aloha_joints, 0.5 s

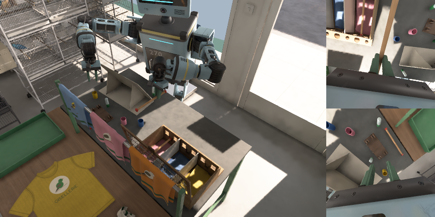R joints 126 62 -110 110 94 -80 4, 467 -329 294, 18 1 -98, 67 -74 12, 34. L joints 107 33 -81 101 92 -97 47, 470 131 322, 8 -3 -100, -37 -93 0, 11. Torso joints 498. Base. Camera 1376 554 1242, -64 -27 -72, -40 92 0
[1.870, 0.573, -1.412, 1.758, 1.611, -1.698, 0.812, 0.10, 2.203, 1.075, -1.914, 1.913, 1.634, -1.396, 0.068, 0.31, 0.498, 0.000, 0.000, 0.000]

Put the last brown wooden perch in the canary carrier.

[1.866, 0.572, -1.414, 1.755, 1.609, -1.696, 0.810, 0.00, 2.099, 1.073, -1.981, 1.646, 1.638, -1.288, -0.379, 0.31, 0.499, 0.000, 0.000, 0.000]
